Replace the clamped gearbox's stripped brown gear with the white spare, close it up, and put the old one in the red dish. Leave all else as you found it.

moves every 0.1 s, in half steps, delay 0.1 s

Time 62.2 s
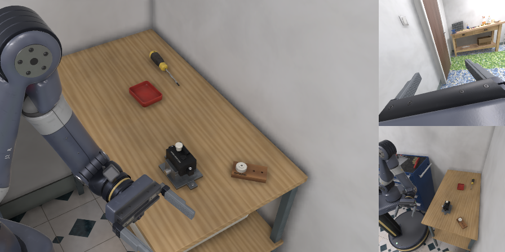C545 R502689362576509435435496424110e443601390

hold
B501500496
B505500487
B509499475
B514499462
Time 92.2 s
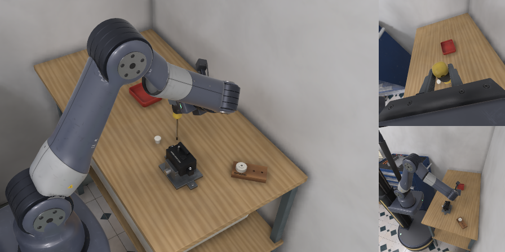C545 R503709485452561564580500560033e475619414

R521522471459500468500
R514522478457500467500
R504518490457500470500
R500518494453502468500
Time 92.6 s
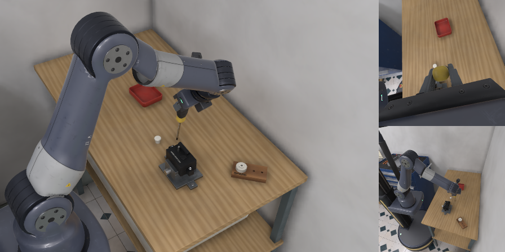C545 R507711480467583545580499560032e469615413

R498516496453502468500
R498514496460500472500
R498514496469500480500
R498512496480500490500
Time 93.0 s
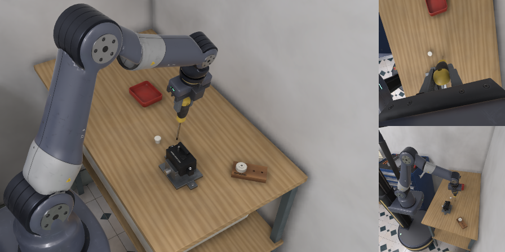C545 R507712479488598518580498559032e462613417

hold
R497510497
hold
R497510497497500500490
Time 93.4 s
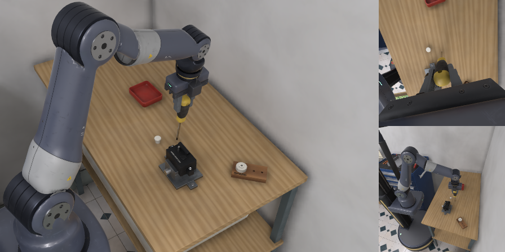C545 R508712479493599511581499559032e461614418

R497506497
R497500497
R497490497
R498482496
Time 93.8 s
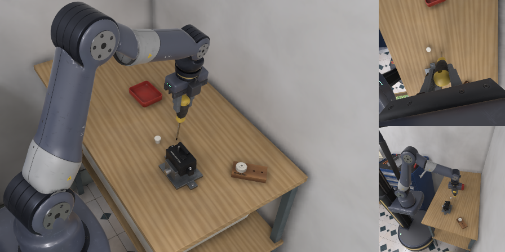C545 R507712479493599510581500559031e461613418

R500484497
hold
R500496500
hold
hold
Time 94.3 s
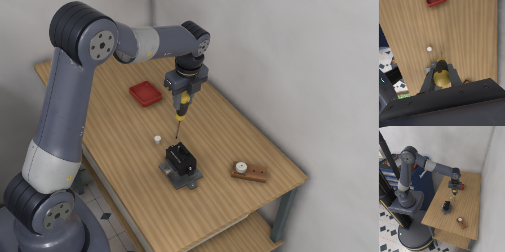C545 R507709479493599509581500559031e460613418

hold
R498484496
R495464493499502499500
R492442479494506497500
R484428464490510496500
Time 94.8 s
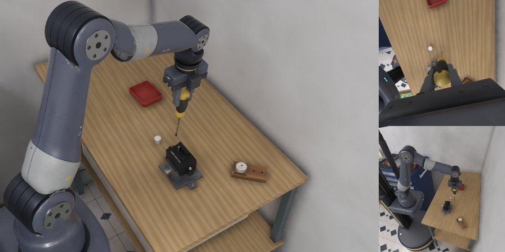C545 R506704478494599508581500558031e459612416

R478422447487512494500
R474430439485514492500
R478464447487514494500
R484496461488512495500
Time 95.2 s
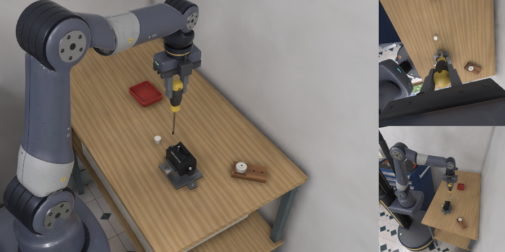C545 R502689467499600500587501550031e450607407

R492514479493508496500
R498518493
R499512499
hold
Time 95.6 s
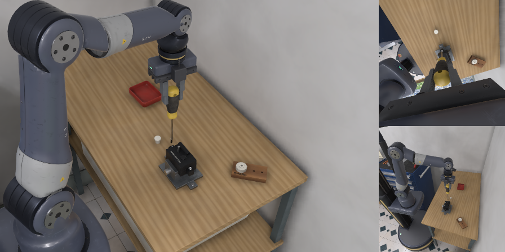C545 R500692464501600495589501546031e448606405

hold
hold
R504504498
R507510498
R506514497
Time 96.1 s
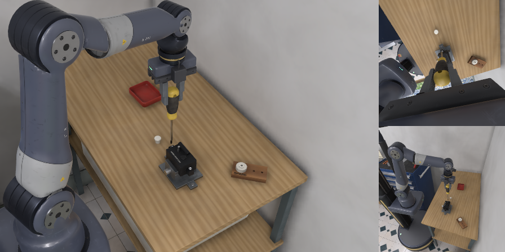C545 R500692464501600495589501546031e448606405

R503514497
R500512497
R499510499
R500508500
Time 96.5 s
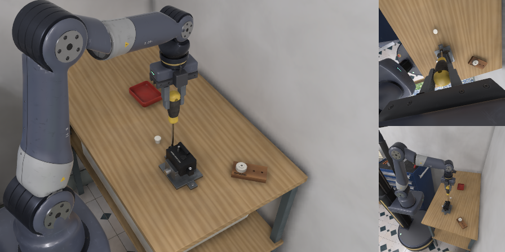C545 R501695463501600495589502546031e449607406

hold
hold
hold
R501508499503452500500
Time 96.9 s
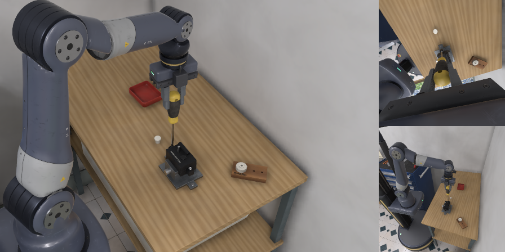C545 R501696463501600495589501546031e449607407

R500508500503402500500
R500508500503384500500
R500508500503382500500
R500508500503384500500
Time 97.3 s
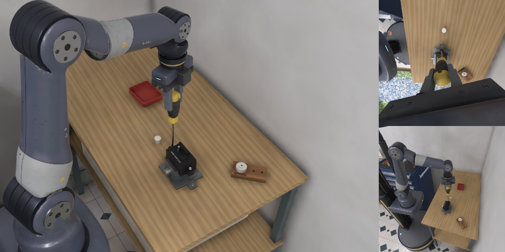C545 R501696463503600496550502586031e448606406

R500508500501384501500
R500508500501382501500
R500508500503382500500
R499508501503382500500
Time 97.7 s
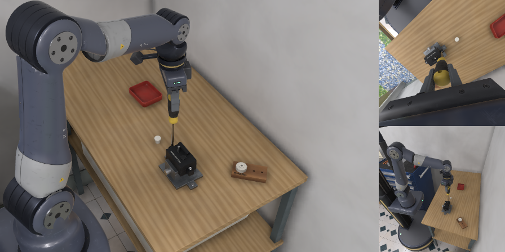C545 R501696463504600500467502594031e447606404

R499508501503382500500
R500508500503382500500
R499508499503380500500
R500508500503382500500
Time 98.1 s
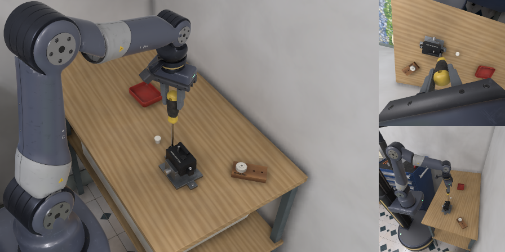C545 R501696463503600503406501535031e447605403

R500508500501382501500
R500508500501382501500
R499508499503382500500
R499508499503382500500
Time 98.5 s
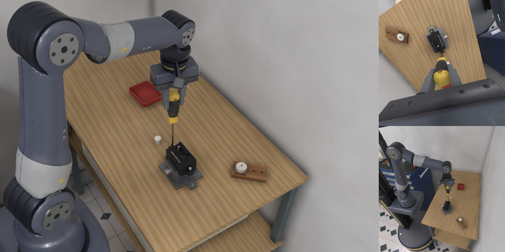C545 R501696463499600504413501451031e448606404

R500508500503382500500
R500508500501384501500
R500508500501388501500
R499508499503430500500
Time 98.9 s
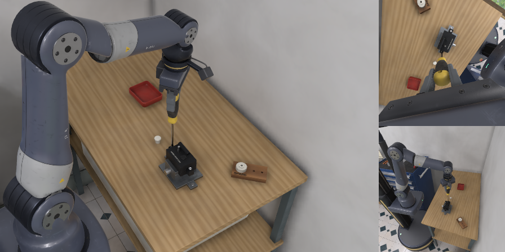C545 R501696463496600501491500400031e450606406

R499508499503472500500
hold
hold
R500498500
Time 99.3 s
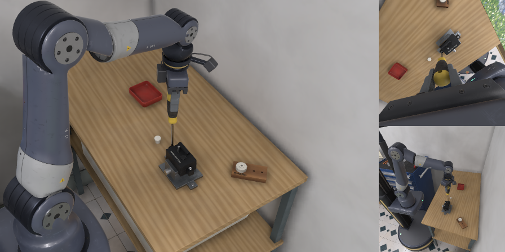C545 R501696463496600500513501401031e449606405

R501490499501508501500
R500490500500548500500
R500494500500592500500
R500498500499612501500
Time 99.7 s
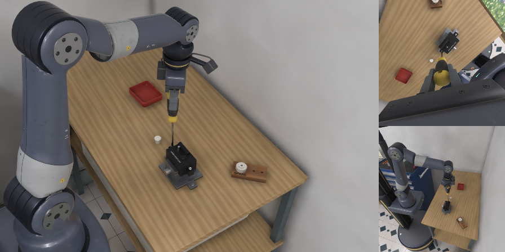C545 R501694463496600501489501401031e449606405

R501498499499616501500
R500500497500616500500
R499500499500616500500
R499498499499616501500
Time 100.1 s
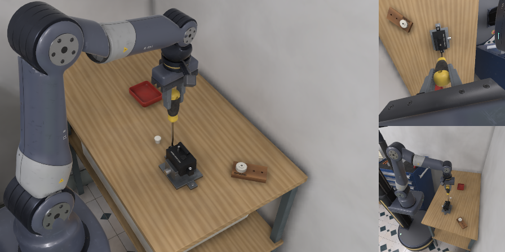C545 R501694463498600505417501444031e448606403

R501498499497616500500
R501498499499616499500
R500500500500616500500
R499500499500616500500
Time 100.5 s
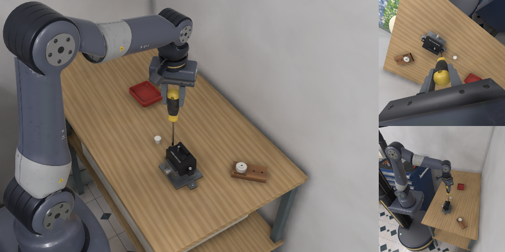C545 R501694464502600504404501527031e447605403

R500500497499618501500
R500498497500618500500
R501498499500618500500
R501498499500616500500
